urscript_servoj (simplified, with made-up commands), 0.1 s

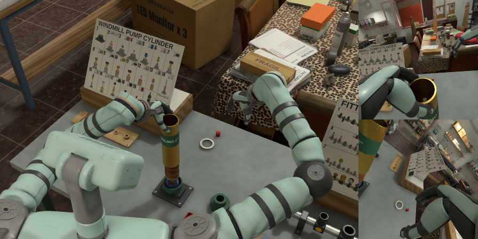R joints 84 84 -60 88 133 -79 6, 548 -329 322, 0 0 -100, 77 64 0, 60, tips 13 3 104, 20 76 105, 5 75 105. L joints 82 14 -34 104 84 -126 134, 468 -115 348, 2 -53 -84, -100 -3 0, 50, tips 13 -8 104, 20 -70 105, 5 -70 105. Torso joints 259. Base. Camera -414 -245 1214, 72 8 -69, 10 -100 -1
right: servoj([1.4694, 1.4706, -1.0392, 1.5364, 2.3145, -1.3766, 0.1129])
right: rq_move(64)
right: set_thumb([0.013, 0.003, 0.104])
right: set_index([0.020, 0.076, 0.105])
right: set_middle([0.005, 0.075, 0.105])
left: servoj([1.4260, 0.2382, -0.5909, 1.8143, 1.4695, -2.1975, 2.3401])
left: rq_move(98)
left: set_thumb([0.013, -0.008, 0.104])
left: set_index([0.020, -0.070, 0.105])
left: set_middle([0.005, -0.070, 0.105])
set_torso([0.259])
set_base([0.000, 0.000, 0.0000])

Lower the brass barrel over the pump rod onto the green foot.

right: servoj([1.4687, 1.4723, -1.0390, 1.5393, 2.3141, -1.3752, 0.1135])
right: rq_move(65)
left: servoj([1.4291, 0.2372, -0.5910, 1.8138, 1.4714, -2.1991, 2.3435])
left: rq_move(145)
left: set_thumb([0.017, -0.037, 0.098])
left: set_index([0.018, -0.056, 0.103])
left: set_middle([0.005, -0.056, 0.102])
set_base([0.000, 0.000, 0.0002])
